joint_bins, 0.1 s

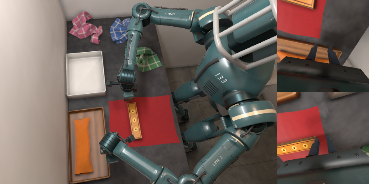R joints 85 24 -101 96 84 -78 73, 441 -60 52, 0 0 -100, 1 -100 0, 25. L joints 81 37 -89 79 -96 85 -137, 543 213 81, 1 0 -100, -1 100 0, 35. Torso joints 320. Camera 511 372 1063, -12 -40 -91, -99 15 6

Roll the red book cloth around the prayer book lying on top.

129 124 128 116 131 128 120 74 127 126 127 128 127 127 130 80 128
